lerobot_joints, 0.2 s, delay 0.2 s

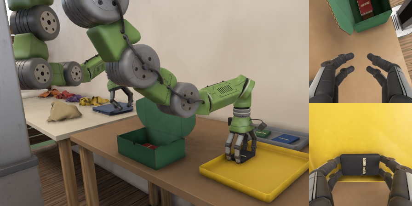R joints 6 28 14 53 39 -117 -145, 605 -248 19, 0 0 -100, -100 3 0, 90, tips 18 -54 147, 18 53 147, -18 52 147, -18 -54 147. L joints 27 -19 91 33 75 -140 13, 478 309 165, 9 -33 -94, -93 30 -20, 30, tips 18 23 147, 18 -23 147, -18 -23 146, -18 23 147. Torso joints 745. Base. Camera -195 -676 406, 65 73 -20, 74 -67 -7
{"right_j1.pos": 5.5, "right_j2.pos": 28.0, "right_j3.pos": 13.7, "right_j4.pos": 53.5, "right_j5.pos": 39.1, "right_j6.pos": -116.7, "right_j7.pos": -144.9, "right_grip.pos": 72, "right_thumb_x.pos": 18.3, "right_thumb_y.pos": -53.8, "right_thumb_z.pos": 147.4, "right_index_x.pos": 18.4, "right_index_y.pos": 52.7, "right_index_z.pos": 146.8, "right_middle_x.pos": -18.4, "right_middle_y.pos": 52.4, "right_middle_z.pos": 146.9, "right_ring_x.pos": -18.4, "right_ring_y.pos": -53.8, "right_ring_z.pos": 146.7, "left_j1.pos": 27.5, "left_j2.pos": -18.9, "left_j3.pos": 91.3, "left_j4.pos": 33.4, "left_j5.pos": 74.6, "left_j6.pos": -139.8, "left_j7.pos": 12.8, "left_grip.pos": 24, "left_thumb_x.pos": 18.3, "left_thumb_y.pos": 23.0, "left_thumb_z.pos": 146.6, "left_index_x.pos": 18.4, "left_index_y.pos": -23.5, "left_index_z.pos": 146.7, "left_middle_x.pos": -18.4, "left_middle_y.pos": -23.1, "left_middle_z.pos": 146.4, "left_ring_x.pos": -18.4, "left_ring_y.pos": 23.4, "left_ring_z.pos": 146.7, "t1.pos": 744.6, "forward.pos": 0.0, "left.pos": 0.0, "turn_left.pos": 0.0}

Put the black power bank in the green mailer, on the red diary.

{"right_j1.pos": 5.5, "right_j2.pos": 28.0, "right_j3.pos": 13.7, "right_j4.pos": 53.4, "right_j5.pos": 39.1, "right_j6.pos": -116.8, "right_j7.pos": -144.7, "right_grip.pos": 58, "right_thumb_x.pos": 18.3, "right_thumb_y.pos": -21.1, "right_thumb_z.pos": 143.4, "right_index_x.pos": 18.4, "right_index_y.pos": 4.7, "right_index_z.pos": 137.7, "right_middle_x.pos": -18.4, "right_middle_y.pos": 5.4, "right_middle_z.pos": 137.9, "right_ring_x.pos": -18.4, "right_ring_y.pos": -3.8, "right_ring_z.pos": 137.7, "left_j1.pos": 27.5, "left_j2.pos": -18.9, "left_j3.pos": 91.3, "left_j4.pos": 33.4, "left_j5.pos": 74.6, "left_j6.pos": -139.8, "left_j7.pos": 12.8, "left_grip.pos": 24, "left_thumb_x.pos": 18.3, "left_thumb_y.pos": 23.6, "left_thumb_z.pos": 146.7, "left_index_x.pos": 18.4, "left_index_y.pos": -22.9, "left_index_z.pos": 146.7, "left_middle_x.pos": -18.4, "left_middle_y.pos": -24.2, "left_middle_z.pos": 146.7, "left_ring_x.pos": -18.4, "left_ring_y.pos": 23.8, "left_ring_z.pos": 146.8, "t1.pos": 744.5, "forward.pos": 0.0, "left.pos": 0.0, "turn_left.pos": 0.0}
